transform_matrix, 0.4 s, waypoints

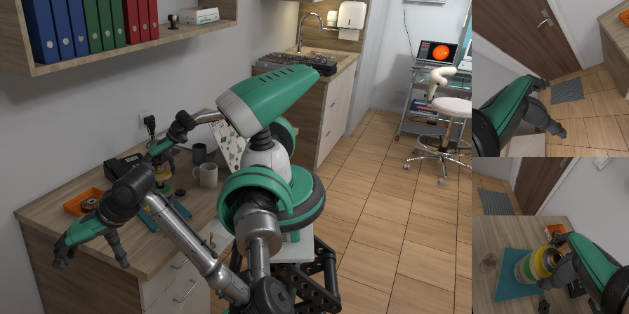R 456 -173 200, 0 1 -100, 94 35 0, 82, tips 15 -1 125, 24 95 126, 6 96 125, -10 43 56, -22 42 51. L 354 480 373, 0 0 -100, -100 0 0, 96, tips 15 12 123, 21 -106 124, 4 -106 125, -13 -107 122, -28 -104 102. Base. Camera 4 1020 914, 12 -88 -46, -99 -15 3
right matrix: -0.348 0.937 0.003 0.456 0.937 0.348 0.007 -0.173 0.006 0.005 -1.000 0.200; gripper: 0.082; thumb: 0.015 -0.001 0.125; index: 0.024 0.095 0.126; middle: 0.006 0.096 0.125; ring: -0.010 0.043 0.056; little: -0.022 0.042 0.051
left matrix: 0.000 -1.000 0.000 0.354 -1.000 0.000 -0.001 0.480 0.001 0.000 -1.000 0.373; gripper: 0.096; thumb: 0.015 0.012 0.123; index: 0.021 -0.106 0.124; middle: 0.004 -0.106 0.125; ring: -0.013 -0.107 0.122; little: -0.028 -0.104 0.102
base: 0.000 0.000 0.000

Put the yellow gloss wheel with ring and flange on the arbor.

right matrix: -0.348 0.937 0.004 0.455 0.937 0.348 0.007 -0.173 0.005 0.007 -1.000 0.166; gripper: 0.067; thumb: 0.016 0.026 0.125; index: 0.023 0.081 0.127; middle: 0.006 0.081 0.124; ring: -0.011 0.044 0.055
